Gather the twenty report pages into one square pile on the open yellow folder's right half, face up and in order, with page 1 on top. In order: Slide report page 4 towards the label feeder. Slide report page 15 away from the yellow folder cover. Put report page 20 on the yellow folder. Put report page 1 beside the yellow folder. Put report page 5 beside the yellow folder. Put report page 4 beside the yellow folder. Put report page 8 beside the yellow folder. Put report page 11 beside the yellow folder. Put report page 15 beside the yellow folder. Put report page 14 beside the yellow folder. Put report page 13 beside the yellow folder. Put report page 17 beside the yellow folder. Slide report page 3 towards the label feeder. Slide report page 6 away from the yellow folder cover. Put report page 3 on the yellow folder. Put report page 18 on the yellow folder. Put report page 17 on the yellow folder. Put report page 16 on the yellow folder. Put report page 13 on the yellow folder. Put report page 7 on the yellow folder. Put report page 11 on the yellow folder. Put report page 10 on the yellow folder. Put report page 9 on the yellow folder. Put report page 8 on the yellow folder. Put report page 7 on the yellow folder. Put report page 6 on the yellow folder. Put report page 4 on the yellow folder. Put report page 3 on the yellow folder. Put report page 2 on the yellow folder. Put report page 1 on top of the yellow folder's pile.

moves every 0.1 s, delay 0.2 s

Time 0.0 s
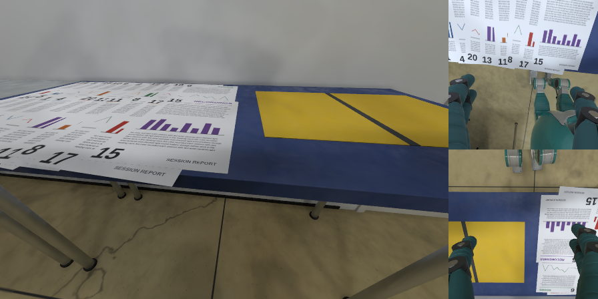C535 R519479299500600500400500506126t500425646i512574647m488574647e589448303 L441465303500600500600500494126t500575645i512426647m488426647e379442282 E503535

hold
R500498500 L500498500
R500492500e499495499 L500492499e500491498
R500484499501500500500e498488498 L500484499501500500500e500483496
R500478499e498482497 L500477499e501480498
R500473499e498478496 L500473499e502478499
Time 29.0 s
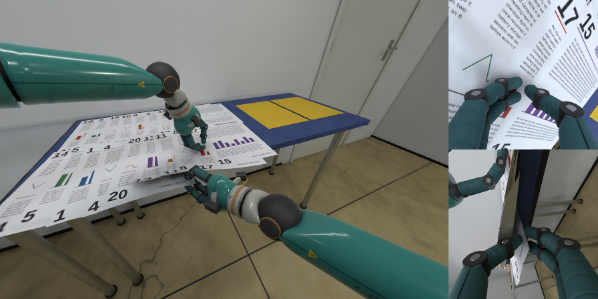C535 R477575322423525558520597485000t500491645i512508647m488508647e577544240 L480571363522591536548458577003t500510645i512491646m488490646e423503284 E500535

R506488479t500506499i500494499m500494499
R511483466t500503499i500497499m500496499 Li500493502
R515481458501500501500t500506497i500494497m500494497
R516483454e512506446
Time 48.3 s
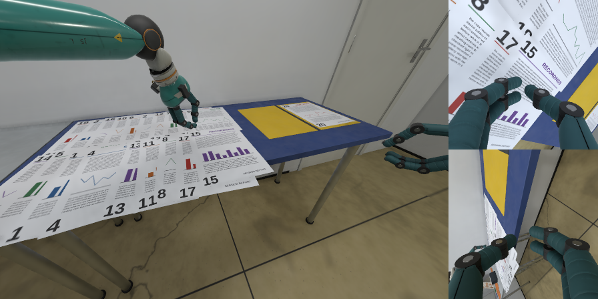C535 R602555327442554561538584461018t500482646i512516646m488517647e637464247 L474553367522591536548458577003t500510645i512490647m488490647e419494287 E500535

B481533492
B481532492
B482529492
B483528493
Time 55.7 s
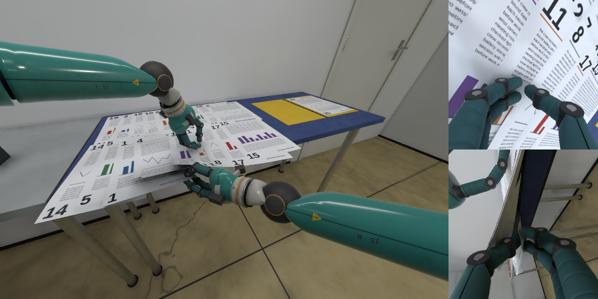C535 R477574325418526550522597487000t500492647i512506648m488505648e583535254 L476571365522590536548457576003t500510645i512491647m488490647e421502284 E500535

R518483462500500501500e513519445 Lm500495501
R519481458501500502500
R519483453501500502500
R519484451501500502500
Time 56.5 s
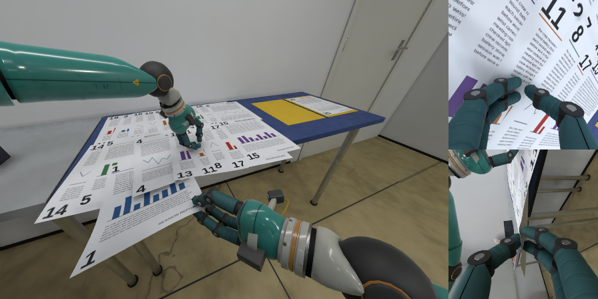C535 R490562293417523551519597489000t500492647i512507647m488505648e593545211 L476571365522590536548457576004t500510645i512490646m488490646e421502284 E500535

R519490452501500502500 Li500495503
R521491456501499502500
R527488472501499502500
R535485491
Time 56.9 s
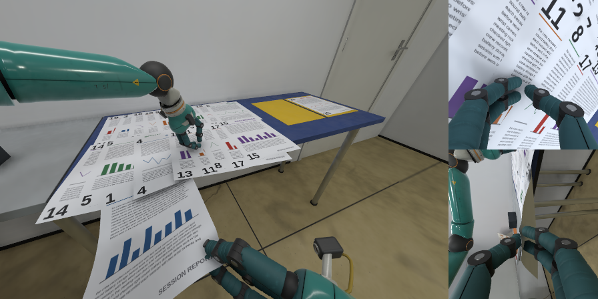C535 R499556271417519552517598490000t500492647i512507647m488506648e604537191 L476571365522590536548457576003t500510645i512490647m488490647e421502284 E500535

R540482508500500501500 Li500494502
R543479518500501501500m500494498
R542476524 Lm500497501
R539474527e533444538
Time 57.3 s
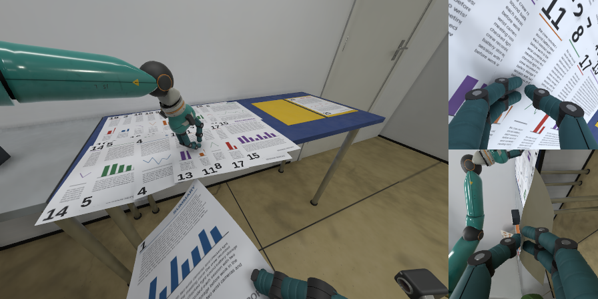C535 R514550265416518551515598491000t500492647i512507647m488505648e623521193 L476571365522590536548457576003t500510645i512490647m488490647e421502284 E500535

R536472529501501500500e525443534
R535471529e519439532 L499503500
R534469530500502500500 L499498500
R531467531 L499490500i500494502
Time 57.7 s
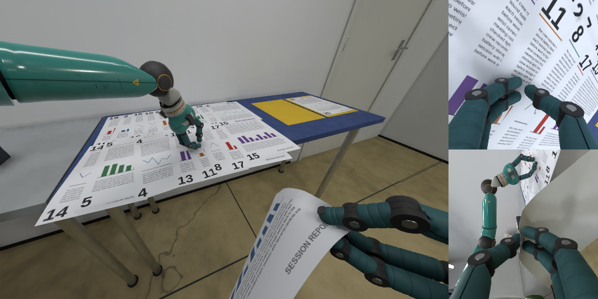C535 R532539276417518552515598490000t500492647i512506647m488505648e638496210 L476571365522591536548457576003t500510645i512490647m488490647e421502284 E500535

R527465531501503501500 L499477500m500499500
R524464531501503501500 L499465502i500502499m500502499
R523463531500503500500 L496463505i500504498
R523463532500504500500 L493468509i500505498m500502499
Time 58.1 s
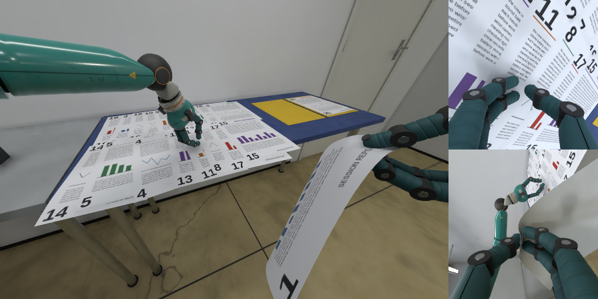C535 R546524289418517555514598490000t500492647i512506647m488505648e642471219 L475566365522591536548458577007t500510645i512485649m488488648e419500284 E500535

R521464534500504500500 L495481507
R519465535500504500500
R516466537500505501500
R514467540500505501500
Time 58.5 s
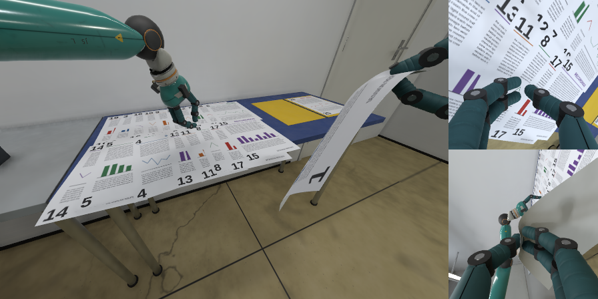C535 R556508304421518559514598489000t500492647i512506647m488505648e640455221 L473553368522591536548458577004t500510645i512490647m488490647e417493286 E500535

R511470542500505500500
R508474543500505500500
R501483546500504501500
R494492550500504501500
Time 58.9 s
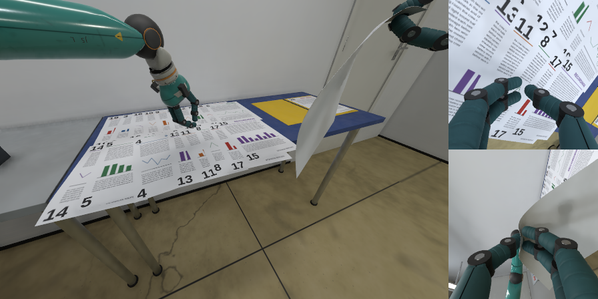C535 R562493321425518564514598489000t500492647i512506647m488505648e639453224 L473552368522591536548458577003t500510645i512490647m488490647e417493286 E500535

R489497553500504500500
R487499553500503500500e483503548
R486500552500503500500e479499548
R486500552500504500500e476497545
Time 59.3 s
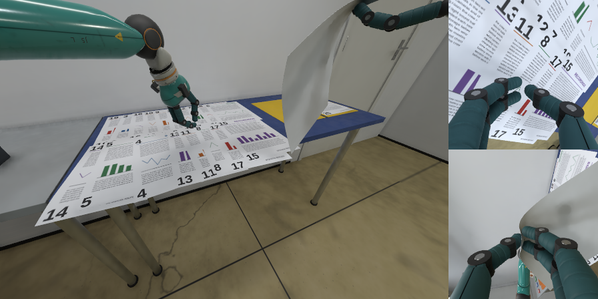C535 R560488343429517568512599488000t500492647i512506647m488505648e637460239 L473553368522591536548458577003t500510645i512490647m488490647e417493286 E500535

R486500552500504500500e472496544
R486500553500503500500e468494543
R486501552500503500500e464494542
R487501549500504500500e463497537
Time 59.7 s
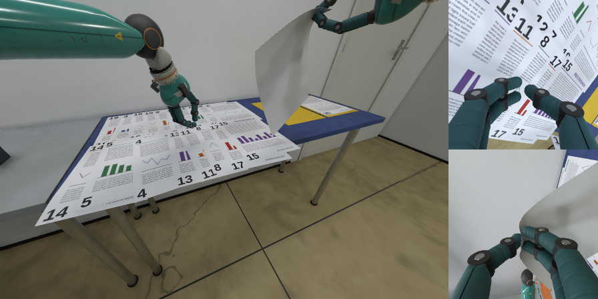C535 R554488367432517571512599488000t500492647i512506647m488505648e626459260 L473552368522591536548458577003t500510645i512490647m488490647e417493286 E500535

R492499530e477500522
R498500509
hold
hold
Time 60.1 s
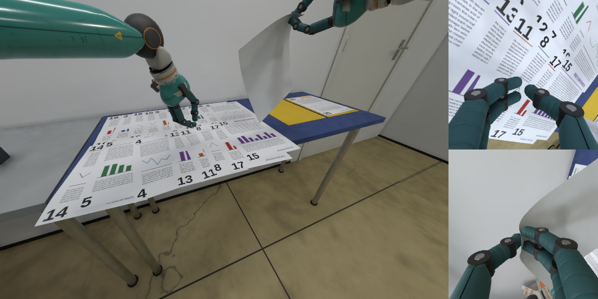C535 R549487386434517573512598488000t500493647i512506647m488505648e612457275 L474552368522591536548458577003t500510645i512490647m488490647e417493286 E500535

hold
hold
R499501500
R500502500
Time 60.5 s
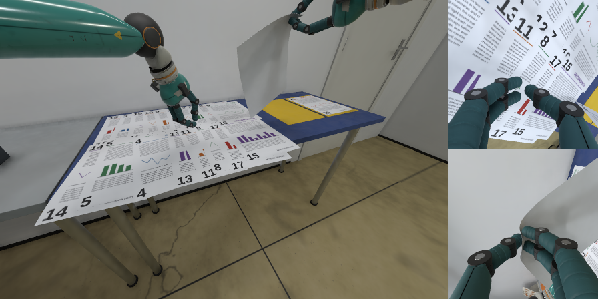C535 R549488386435517574512598487000t500493647i512506647m488505648e612457275 L473552368522591536548458577003t500510645i512490647m488490647e417493286 E500535

L501501499
hold
L500500500
hold
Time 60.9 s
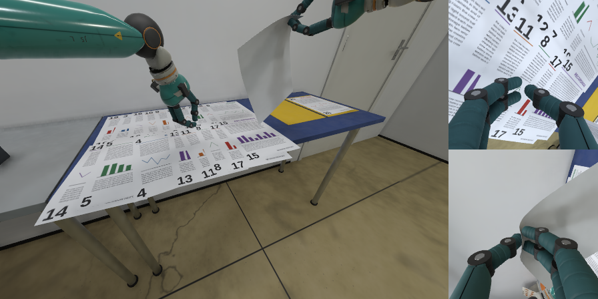C535 R549488386435517574512598487000t500493647i512506647m488505648e612457275 L474552368522591536548458577003t500510645i512490647m488490647e417493286 E500535

hold
hold
hold
hold
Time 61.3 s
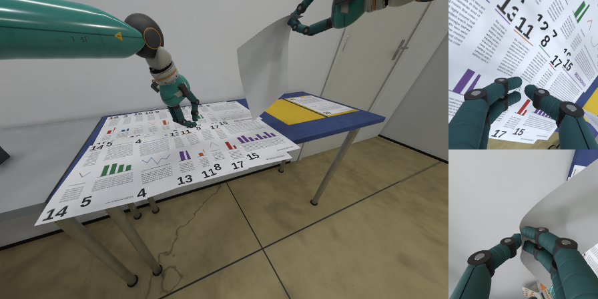C535 R549488386435517574512598487000t500493647i512506647m488505648e612457275 L474552368522591536548458577003t500510645i512490647m488490647e417493286 E500535

hold
hold
hold
hold
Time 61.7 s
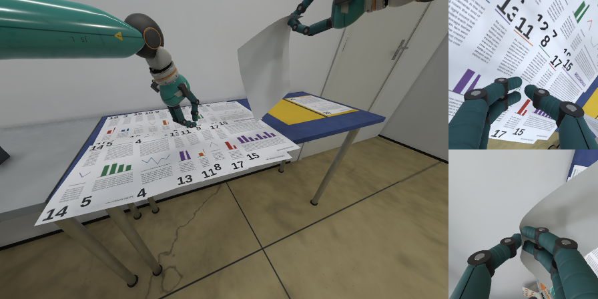C535 R549488386435517574512598487000t500493647i512506647m488505648e612457275 L474552368522591536548458577003t500510645i512490647m488490647e417493286 E500535

B501498501
B502495503
B504490506
B507485510
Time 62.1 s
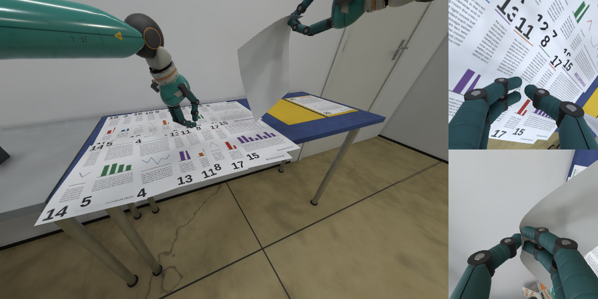C535 R549488386435517574512598487000t500493647i512506647m488505648e612457275 L474552368522591536548458577003t500510645i512490647m488490647e417493286 E500535

B509480513
B510476515
B512472517
B514469519
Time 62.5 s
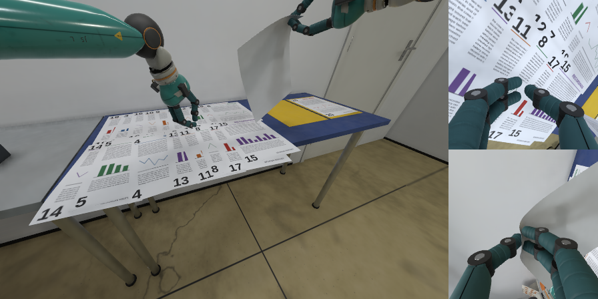C535 R549488386435517574512598487000t500493647i512506647m488505648e612457275 L474552368522591536548458577003t500510645i512490647m488490647e417493286 E500535

B515467521
B515466522
B515465522
B516464522
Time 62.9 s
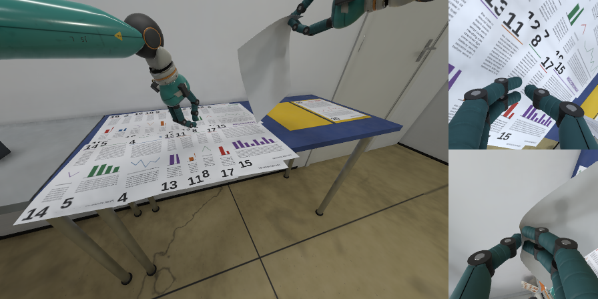C535 R549488386435517574512598487000t500493647i512506647m488505648e612457275 L474552368522591536548458577003t500510645i512490647m488490647e417493286 E500535

B516465522
B515466522
B514468520
B513471518
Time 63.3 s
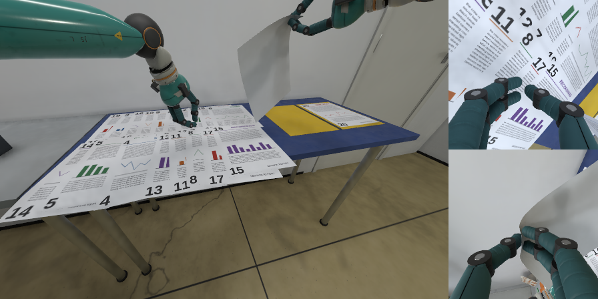C535 R549488386435517574512598487000t500493647i512506647m488505648e612457275 L474552368522591536548458577003t500510645i512490647m488490647e417493286 E500535

B511474517
B510478515
B508483511
B506487508
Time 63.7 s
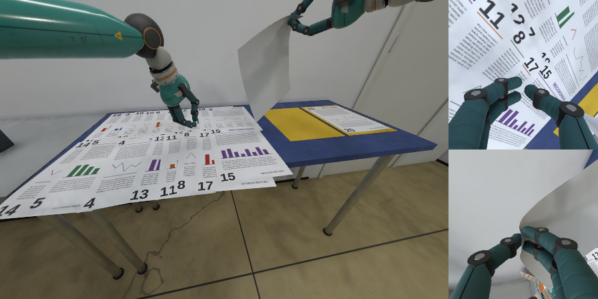C535 R549488386435517574512598487000t500493647i512506647m488505648e612457275 L474552368522591536548458577003t500510645i512490647m488490647e417493286 E500535

B503491505
hold
hold
hold
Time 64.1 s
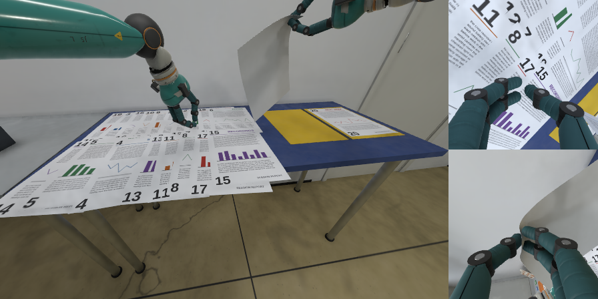C535 R549488386435517574512598487000t500493647i512506647m488505648e612457275 L474552368522591536548458577003t500510645i512490647m488490647e417493286 E500535

hold
hold
hold
hold
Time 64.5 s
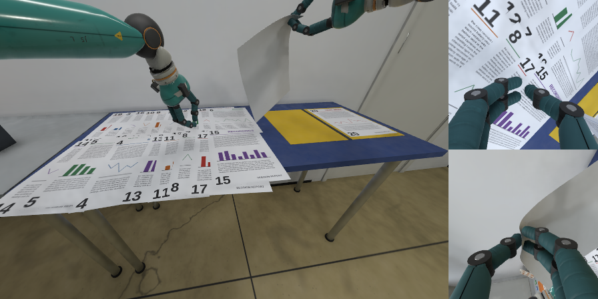C535 R549488386435517574512598487000t500493647i512506647m488505648e612457275 L474552368522591536548458577003t500510645i512490647m488490647e417493286 E500535

hold
hold
R504502499
R509506498
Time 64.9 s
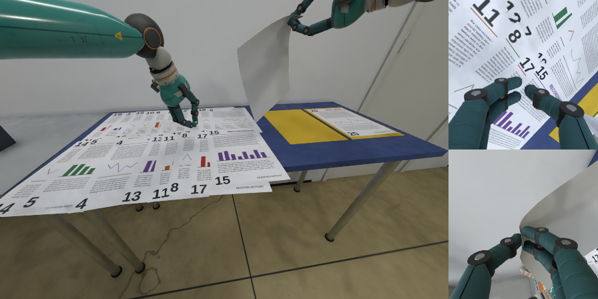C535 R549488386435517574512598487000t500493647i512506647m488505648e612457275 L474552368522591536548458577003t500510645i512490647m488490647e417493286 E500535

R512513495
R513521491499500499500
R517528484497500498500
R522532478496500497500
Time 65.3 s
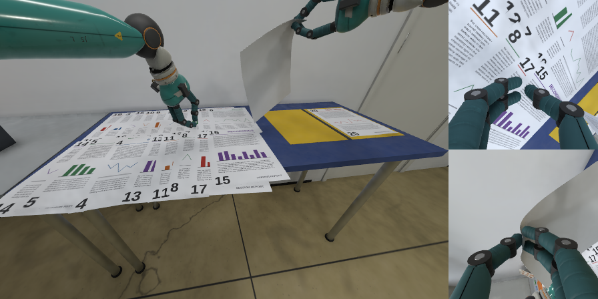C535 R552491385435517574512598487000t500493647i512506647m488505648e614459274 L474552368522591536548458577003t500510645i512490647m488490647e417493286 E500535

R525533473495500496500
R527532471495500495500
R528531470494500495500
R527532470494499495500
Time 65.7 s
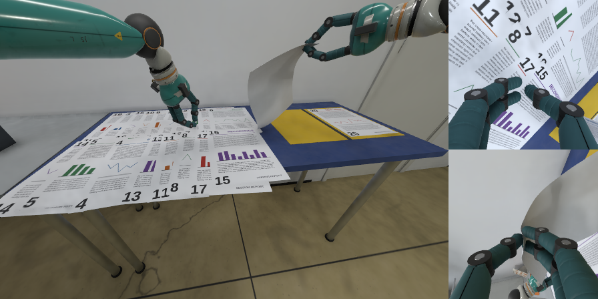C535 R561505376436524573516597482000t500493647i512506647m488505648e620461267 L474552368522591536548458577003t500510645i512490647m488490647e417493286 E500535

R527531471494499495500
R527533471494500495500
R526534472494500495500
R526536473494500494500
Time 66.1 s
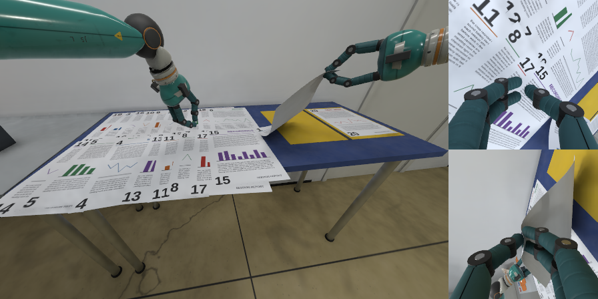C535 R574519363438536570524593473000t500492647i512506647m488505648e627460259 L474552368522591536548458577003t500510645i512490647m488490647e417493286 E500535

R524537476494500494500
R522540477493500494500
R521541479493500494500
R520542481493500494500
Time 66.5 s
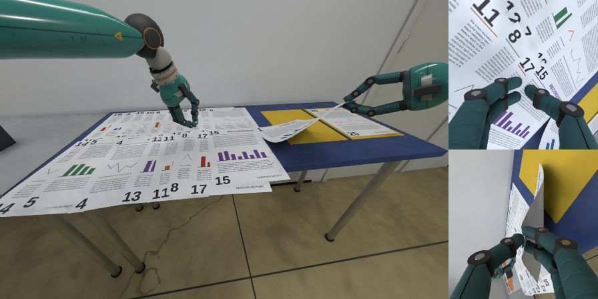C535 R585535351442547566531588465000t500493647i512506647m488505648e630461253 L474552368522591536548458577003t500510645i512490647m488490647e417493286 E500535

R518542484492500494500e495507509
R515539487493500494500e492506514
R512535490494500494500e493509512
R510530492494500495500
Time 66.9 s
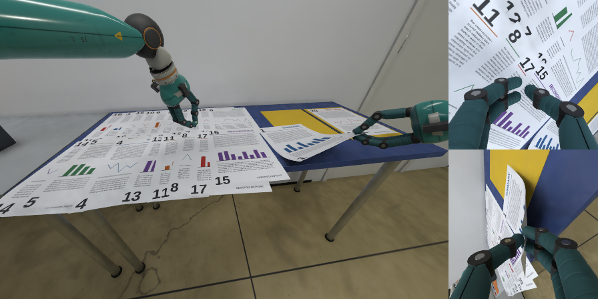C535 R594554342446559560539581456000t500493647i512506647m488505648e630465255 L474552368522591536548458577003t500510645i512490647m488490647e417493286 E500535

R506518495496500497500
hold
hold
hold
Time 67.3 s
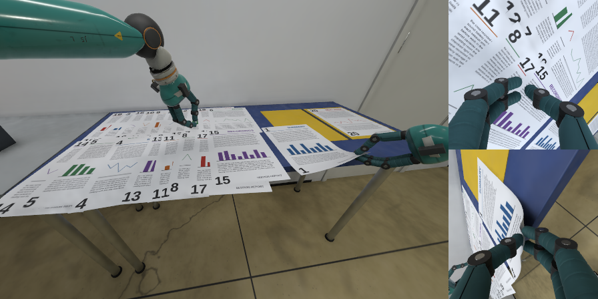C535 R598566338450567555544574450000t500493647i512506647m488505648e627468259 L474552368522591536548458577003t500510645i512490647m488490647e417493286 E500535

hold
hold
R500499500
R500498500
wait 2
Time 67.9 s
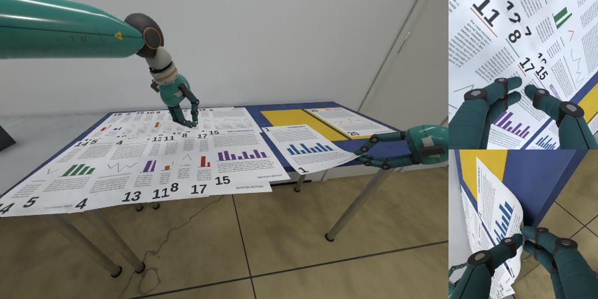C535 R598566338451567555544574450000t500493647i512506647m488505648e627468259 L474552368522591536548458577003t500510645i512490647m488490647e417493286 E500535

hold
R503501500
R506502500
Rt500503498i500499499m500498498
R501501500t500497498i500504499m500504498
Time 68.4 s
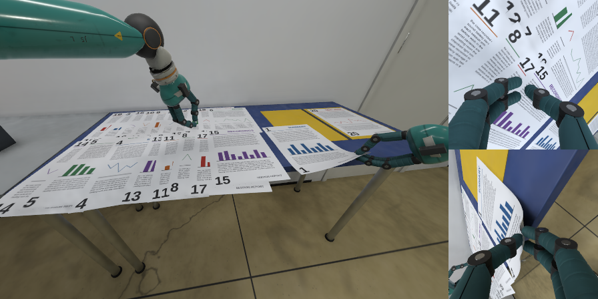C535 R599566338451567555544574450000t500493647i512506647m488505648e628468259 L474552368522591536548458577003t500510645i512490647m488490647e417493286 E500535

Rt500492499i500508500m500509499
Rt500492499i500508500m500509499
Rm500507500
Rm500503500
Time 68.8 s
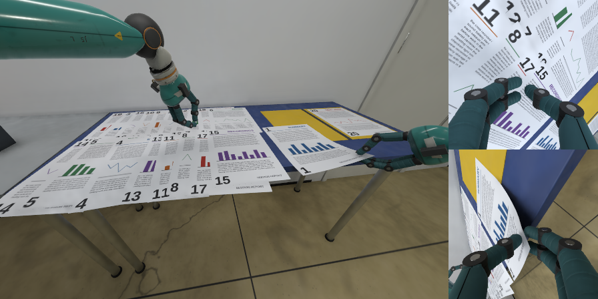C535 R600567338451567555544574450006t500488646i512511647m488510647e627469259 L474552368522591536548458577003t500510645i512490647m488490647e417493286 E500535

Ri500501500
R502500498
R512498487501500500500
R523496475t500498500i500502500m500502500
R526489471503499503500
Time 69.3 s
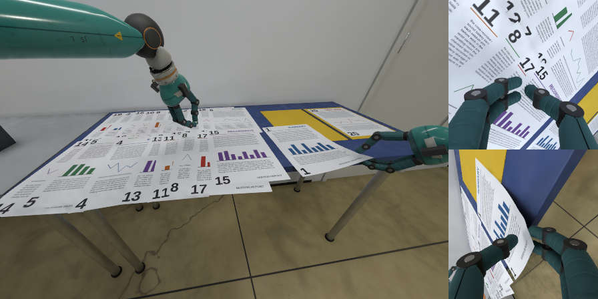C535 R600567338451567555544574450014t500484645i512515647m488514646e628469258 L474552368522591536548458577003t500510645i512490647m488490647e417493286 E500535

R524481472505499505500m500502500
R522476475507499506500
R520474478508498507500
R512483487505498505500
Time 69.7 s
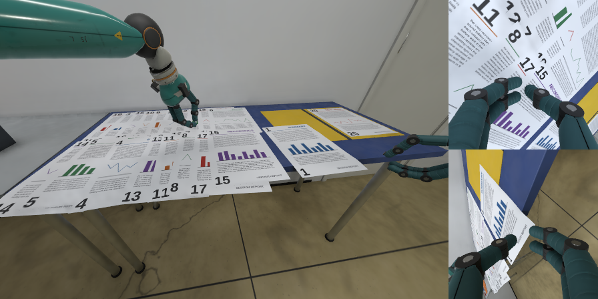C535 R610562326448563558542578453017t500482645i512516647m488516646e634465248 L474552368522591536548458577003t500510645i512490647m488490647e417493286 E500535

R504494496
hold
hold
hold
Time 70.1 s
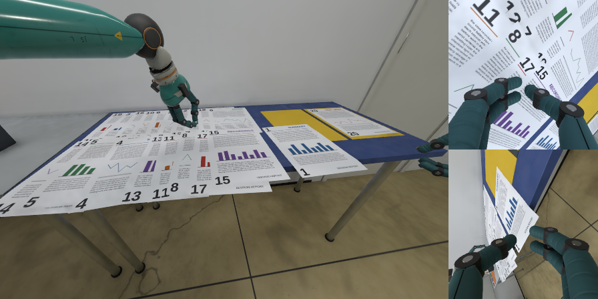C535 R616554320443554561537584460018t500482645i512517647m488517646e636462241 L474552368522591536548458577003t500510645i512490647m488490647e417493286 E500535

B499502499
B498506497
B496511494
B494516492
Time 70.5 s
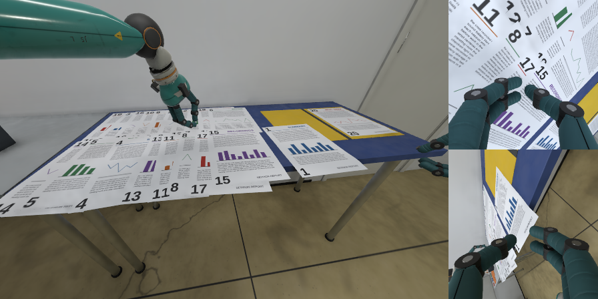C535 R616554320443554561537584460018t500482645i512517647m488517646e636462241 L474552368522591536548458577003t500510645i512490647m488490647e417493286 E500535

B493520491
B492523489
B491526487
B490529485
